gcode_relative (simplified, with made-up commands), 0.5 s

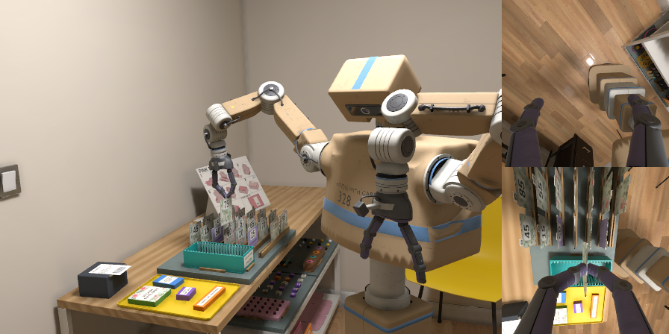R 215 -594 257, -12 2 -99, -62 78 9, 0, tips 0 -4 145, 0 7 146. L 287 291 295, 0 0 -100, 0 -100 0, 126, tips 0 75 146, 0 -74 147. Base. Camera 941 928 659, -47 -86 -18, -87 49 -5

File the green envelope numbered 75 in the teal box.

T1 G91 G1 X38.5 Y-18.7 Z-0.3 A0.2 B-0.1 C0.0 S0.1
T2 G91 G1 X-0.4 Y0.1 Z0.2
